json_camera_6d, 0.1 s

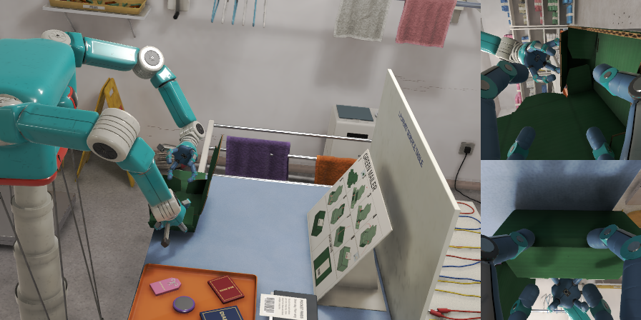R -195 165 1734, 1 22 97, -63 -75 18, 65, tips 0 -39 123, 39 0 123, 0 39 123, -40 0 123. L -195 34 1908, -12 60 -79, -74 47 48, 78, tips 0 46 123, 46 0 123, 0 -46 124, -46 0 123. Base. Camera 1087, 9 -87 -49
{"right": {"position": [-0.195, 0.165, 1.734], "rotation": [-0.774, 0.619, -0.136, -0.633, -0.753, 0.178], "gripper": 0.065, "thumb": [0.000, -0.039, 0.123], "index": [0.039, 0.000, 0.123], "middle": [0.000, 0.039, 0.123], "ring": [-0.040, 0.000, 0.123]}, "left": {"position": [-0.195, 0.034, 1.908], "rotation": [-0.657, -0.645, -0.390, -0.744, 0.469, 0.476], "gripper": 0.078, "thumb": [0.000, 0.046, 0.123], "index": [0.046, 0.000, 0.123], "middle": [0.000, -0.046, 0.124], "ring": [-0.046, 0.000, 0.123]}, "base": [0.000, 0.000, 0.000]}

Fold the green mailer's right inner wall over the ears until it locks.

{"right": {"position": [-0.191, 0.157, 1.755], "rotation": [-0.775, 0.615, -0.145, -0.631, -0.753, 0.185], "gripper": 0.065, "thumb": [0.000, -0.039, 0.123], "index": [0.040, 0.000, 0.123], "middle": [0.000, 0.040, 0.123], "ring": [-0.040, 0.000, 0.123]}, "left": {"position": [-0.194, 0.044, 1.921], "rotation": [-0.643, -0.646, -0.412, -0.758, 0.457, 0.466], "gripper": 0.084, "thumb": [0.000, 0.052, 0.123], "index": [0.046, 0.000, 0.123], "middle": [0.000, -0.046, 0.124], "ring": [-0.079, 0.000, 0.114]}, "base": [0.000, 0.000, 0.000]}
